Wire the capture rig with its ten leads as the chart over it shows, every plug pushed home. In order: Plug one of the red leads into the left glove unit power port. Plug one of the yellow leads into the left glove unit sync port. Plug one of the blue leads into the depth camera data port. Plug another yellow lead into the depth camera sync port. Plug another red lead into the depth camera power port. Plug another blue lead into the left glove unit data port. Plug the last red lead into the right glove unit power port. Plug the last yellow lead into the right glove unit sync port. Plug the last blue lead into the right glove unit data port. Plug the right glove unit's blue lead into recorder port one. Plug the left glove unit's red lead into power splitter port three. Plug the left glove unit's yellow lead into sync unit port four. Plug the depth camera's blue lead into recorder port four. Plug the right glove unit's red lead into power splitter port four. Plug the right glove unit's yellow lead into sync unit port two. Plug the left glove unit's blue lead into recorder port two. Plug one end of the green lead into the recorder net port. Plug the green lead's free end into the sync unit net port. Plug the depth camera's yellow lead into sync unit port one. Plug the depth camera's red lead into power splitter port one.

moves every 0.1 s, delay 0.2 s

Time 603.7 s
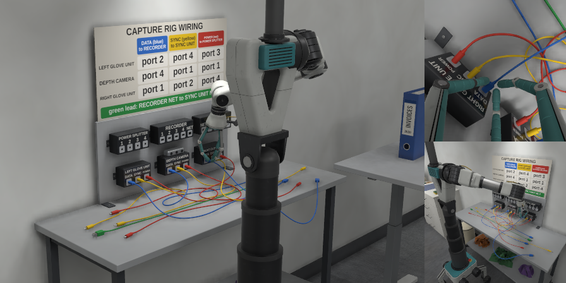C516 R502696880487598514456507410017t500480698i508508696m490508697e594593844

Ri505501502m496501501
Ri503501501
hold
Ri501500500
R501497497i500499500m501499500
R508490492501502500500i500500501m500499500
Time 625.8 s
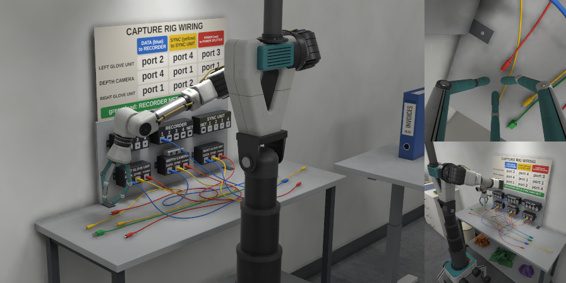C516 R415705780475596493570513430024t500482699i516510699m484509699e513608819

R494518493
R494518493500500500500
R498515497
R502510500
R507505504
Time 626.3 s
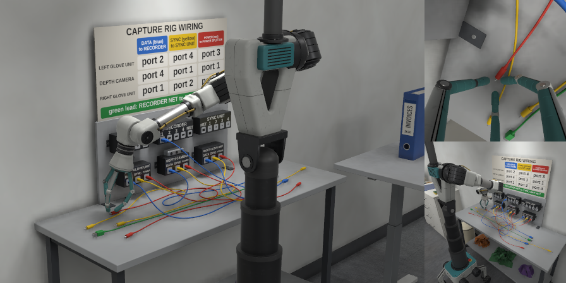C516 R416714780475596493570513430024t500482699i516510699m484509699e514613818

R511502507
R513500509
R513500509
R510500507
R506502505
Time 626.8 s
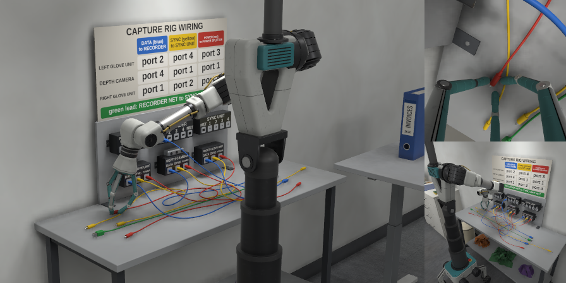C516 R419715783474596493570513430024t500482699i516510699m484509699e517613820

R503504503
R501508501i502500501
R500511500
R499514499i506499502
R499514498i507500503
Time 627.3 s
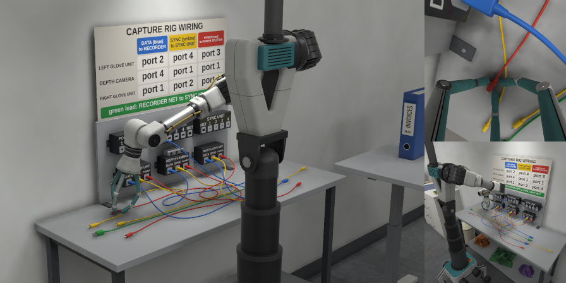C516 R421716785474596493570513430022t500482699i512510697m484509699e520614821

Ri509500505
Ri511501507
Ri513501507
Ri514502508
Ri515502509
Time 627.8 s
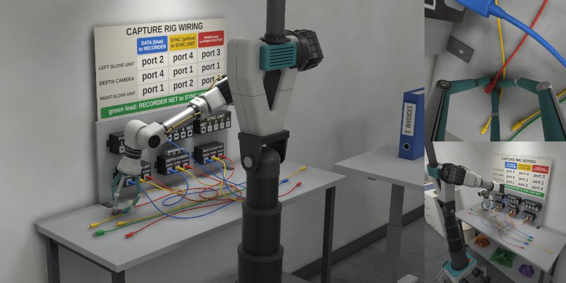C516 R422717785475597493570513430020t500482699i510508695m484509699e519614820

Ri516503509
Rt500505500i509503505m503498500
Ri507502503
Rt500505500m504498500
Rt500499500i508502504m504498500
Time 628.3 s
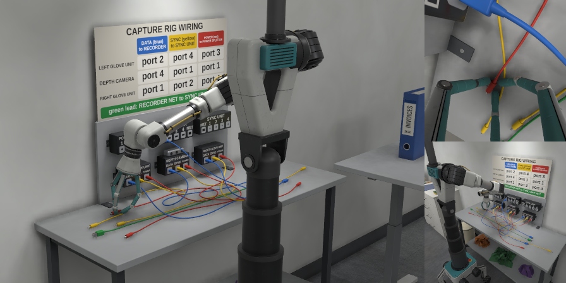C516 R421717785475597493570513430018t500484699i511508696m485508699e518614820

Rt500511496i495495500m513492495
Rt500522491i481487494m526484487
Rt500531486i470481487m536479480
Ri475483488m532479482
Rt500528488m528479484
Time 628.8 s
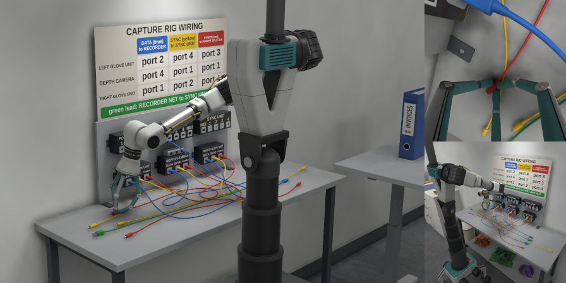C516 R421718785474596493570513430005t500489697i505506693m496507696e519614820

hold
R500507498
R500505498
R500502498
R500500498
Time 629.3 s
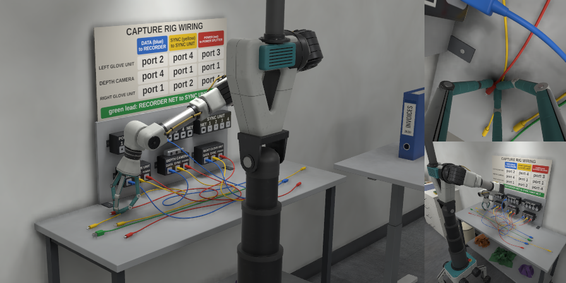C516 R421718785474596493570514430004t500489697i505506693m497507695e519615820

R500496498
R500492498
R500488499
R501484499t500521492i483488494m519484490
R501482499t500519493i486489495m516485491
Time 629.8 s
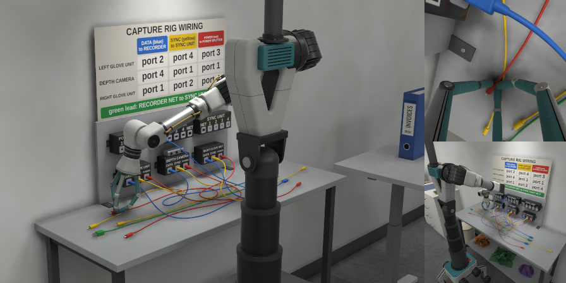C516 R421716785474596493570513430004t500489697i505506693m497507696e519614821

R500479498
R500476499e500485508
R500474499
R500478499
hold
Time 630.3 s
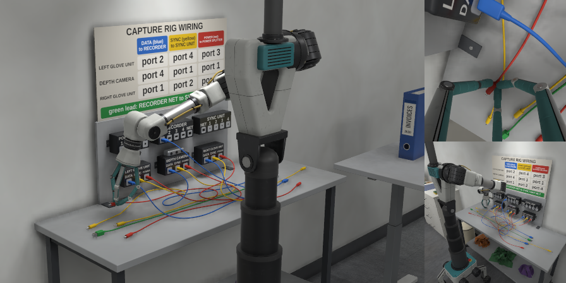C516 R421707785474596493570513430005t500489698i506506695m497507696e520608825

hold
hold
hold
hold
R500507499
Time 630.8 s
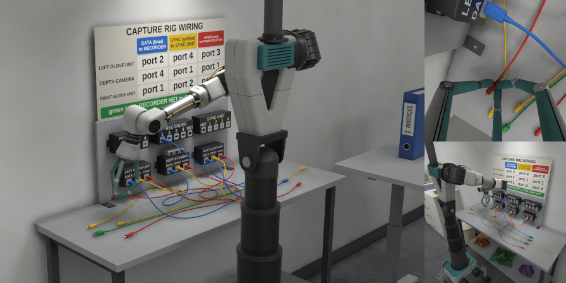C516 R421704785474596493570513430005t500489698i506506695m497507696e520607825

R500516499
R500524499
R500527499
R500524499
R501520498
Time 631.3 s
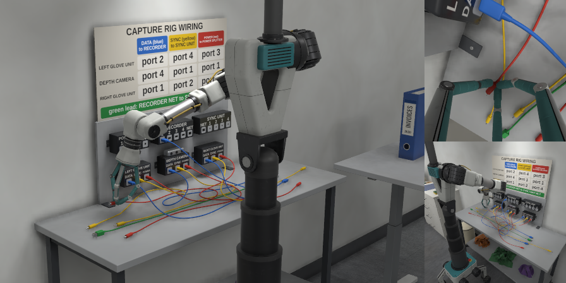C516 R421711785475596493570513430005t500489698i506506695m497507696e519610823

R500512499
hold
hold
hold
hold
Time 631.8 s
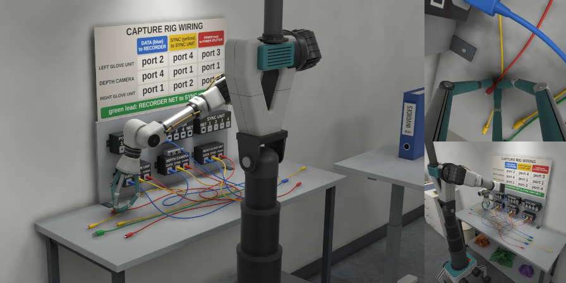C516 R421716785474596493570513430005t500489698i506506695m497507696e519613821

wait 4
Rt500510497i492494497m509492496
Rt500501500i500500501m500500501
Rt500499500i501500500m499500500
Rt500499500i501501500m499500500
Rt500498499i502501499m499500499
Ri502501500m498501500
Rt500495501i506502502m491503501
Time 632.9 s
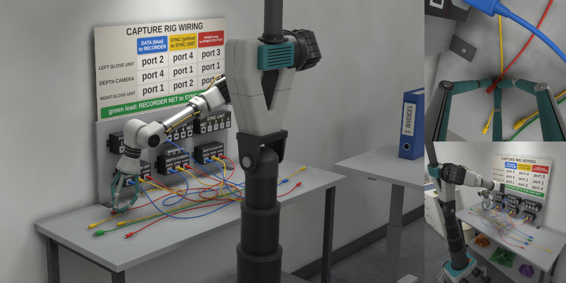C516 R421716785474596493570513430009t500486698i507507695m495508697e519613821

Rt500494501i507502503m489502502
Ri509503504m491501502
Rt500497501i510503504m495501501
Ri512504504m497500501
R501501500i513504504
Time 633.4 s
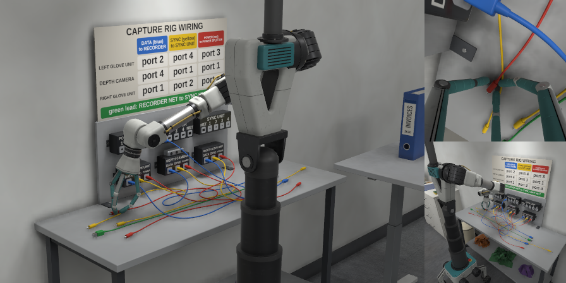C516 R421716785474596493570513430023t500480699i511508697m484510699e519613821

Ri514504504m499500500
Ri515505504
Ri515505504
Ri516506504
Ri516506504
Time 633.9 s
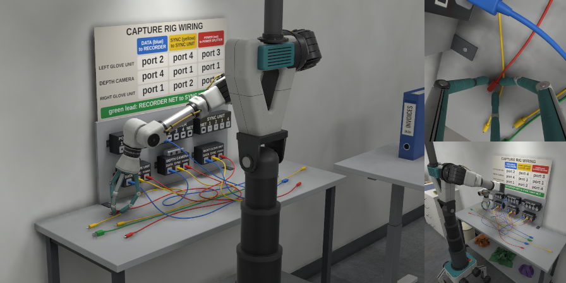C516 R420716785474596492570513430027t500479700i514509698m482511699e519613821

Ri517506504
R502501500i517506505
R502496500i518506505
R503489500i517507504
R502480500i515507503
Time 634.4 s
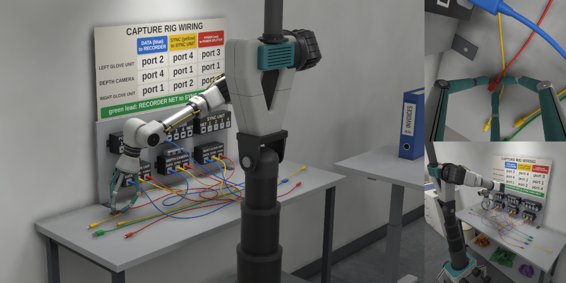C516 R420715785474596492570513430029t500479700i517510699m482511699e519613822

R501477499
R500481499i494498499
Ri488495497
Ri488495497
Ri493497498
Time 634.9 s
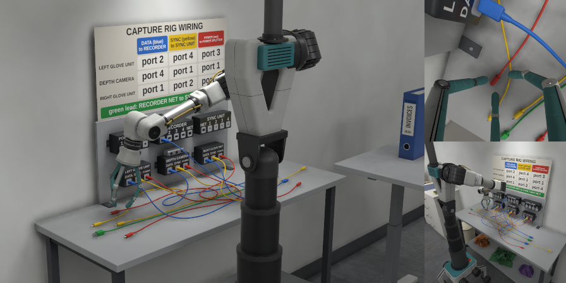C516 R421708785474596493570513430037t500479700i529515702m482511699e520609824

hold
hold
hold
hold
R491495492500501500500t500503500i497499500m502499500
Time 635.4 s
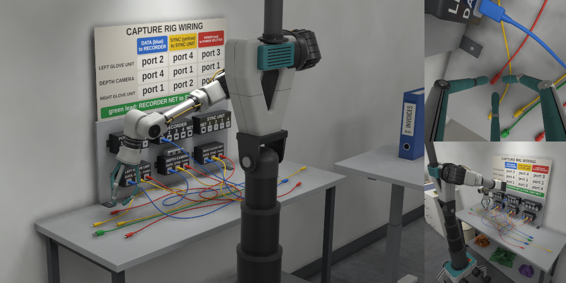C516 R421708785474596493570513430030t500479700i519511699m482511699e520609824

R483491486500502500500t500505499i494497499m505497499
R477488482500503500500t500514495i482490494m517490494
R479489482t500503499i496498499m503498499
R486492488t500495502i505503502m495503502
R493496494t500492503
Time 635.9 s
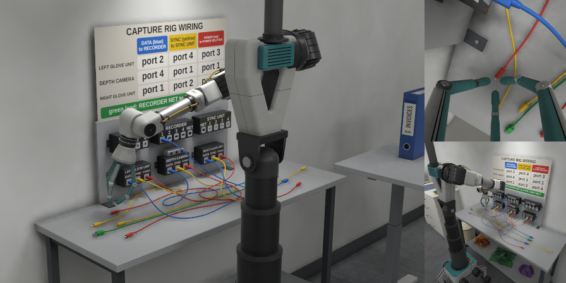C516 R417706782474596493568513428014t500486698i511506697m489507697e516609821

hold
hold
hold
R502508498501501500500
R504516498
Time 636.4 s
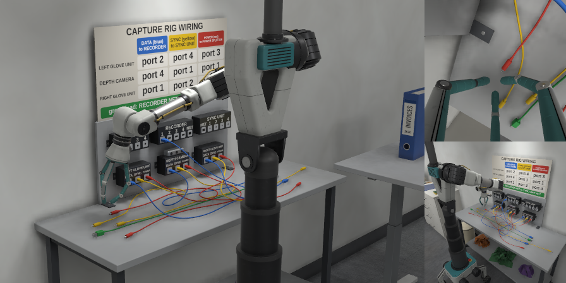C516 R413704779474596493568513428024t500481699i516509699m484509699e513609819

R508520502
R513518508
R518513513e515503511
R519507514
R514505511
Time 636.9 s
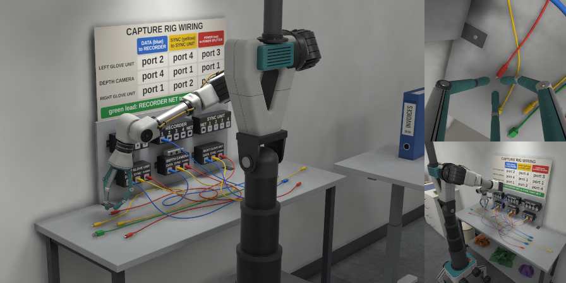C516 R417711781474596494567513427024t500481699i516509699m484509699e516612819

R509506506
R505511503500500500500
R502514500
R500516499
R499515497
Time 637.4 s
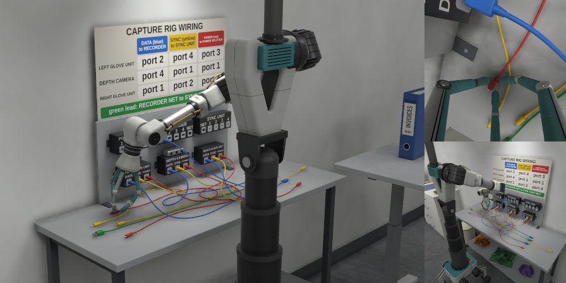C516 R421715785474596494567514427024t500481699i516509699m484509699e519613822

R500513498
Ri506503504
Ri509506506
Ri511507507
Ri512508507
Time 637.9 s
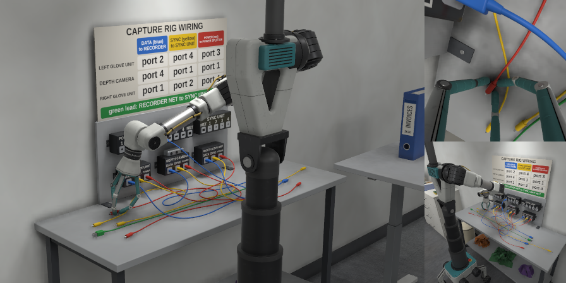C516 R421717785474596494567514427019t500481699i509505695m484509699e519614820

Ri514509508
Rt500505500i505503505m503498500
Ri503502504
Rt500505500m504498500
Rt500501500i507504504m504498500
hold
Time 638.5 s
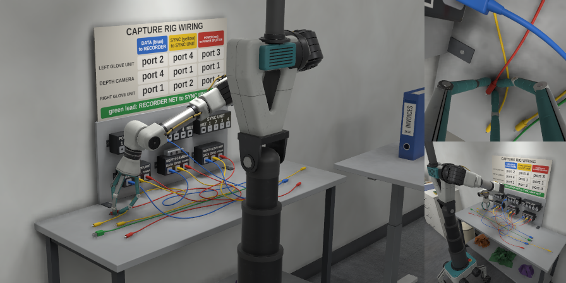C516 R421717785474596494567514427014t500485699i507505696m485508699e519614820

Rt500499500
Rt500501499i506503503m501500500
Rt500512496i492496499m514492495
Rt500524491i479488491m528484487
R501508499t500531486i470483484m537479480
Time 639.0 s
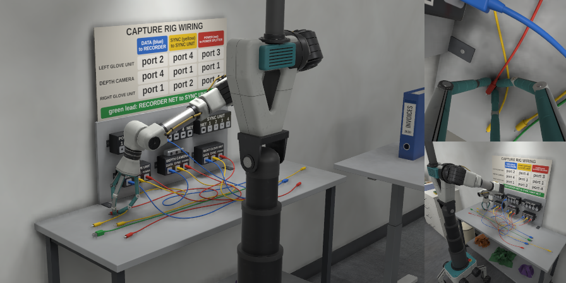C516 R420717785473596494567514427013t500484699i508504695m487507699e519615820

Rt500530487i474481484m528482485
Rt500529488i475480485m526482486
R503505498m526481486
R503503498i476479484
R502501498
